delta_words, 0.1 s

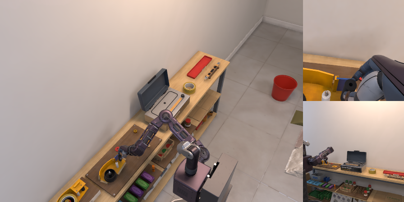R -257 1518 975, -42 89 -16, -50 -8 86, 8, tips 12 24 104, 13 52 105, 6 38 52, -8 36 47, -18 35 42. Base. Camera 2390, -2 72 70, 100 3 0

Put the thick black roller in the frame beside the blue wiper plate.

R down 5 tipaway 0 close 8t501520493i504480491m500500500r500500500l501499501 B500500500
